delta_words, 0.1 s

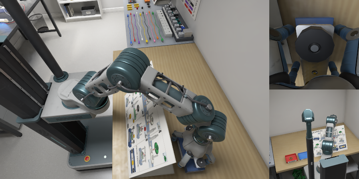R 204 666 166, 0 100 0, 76 0 -64, 131, tips 0 -75 157, 75 0 158, 0 75 158, -75 0 158. Base. Camera 1553, -4 80 60, 100 5 0

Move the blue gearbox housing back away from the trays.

R up 22 close 1t500500500i500500500m500500500r500500500 B500500500
